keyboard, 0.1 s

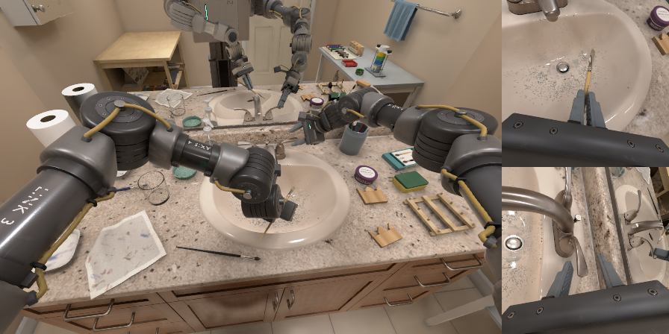R 166 502 675, -52 74 43, -15 -58 80, 45. L 89 537 379, 32 80 51, 87 -3 -50, 6. Base. Head -5 44. Camera 1463, 0 70 71, 100 0 0

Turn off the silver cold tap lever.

R> d6 r12 s7 e1 L> d9 f1 s8 i1 e4 l1 x6
